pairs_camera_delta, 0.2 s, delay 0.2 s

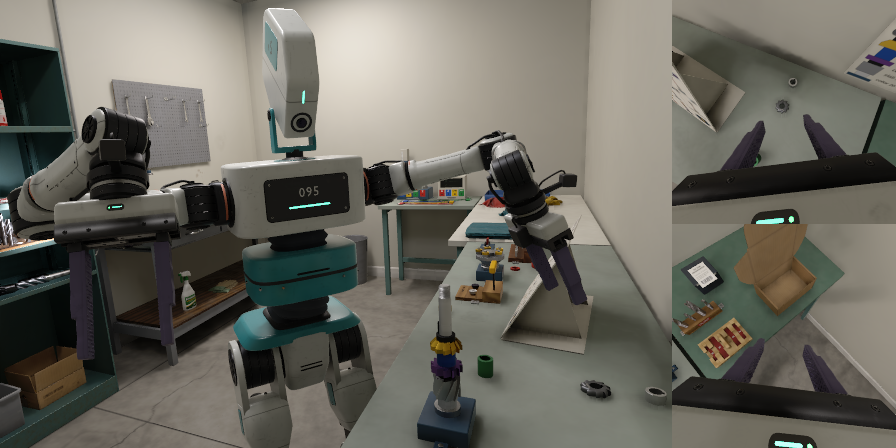R -233 131 491, 19 94 -28, -96 11 -26, 72. L 436 125 844, 47 85 22, 14 17 -97, 72. Base. Camera 1325, -7 -98 -19

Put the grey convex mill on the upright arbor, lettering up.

L: position x=+52 y=+75 z=+27 rotation rx=-1.1 ry=-14.8 rz=-2.7 | base forward=+0 left=+0 turn_left=+0.0
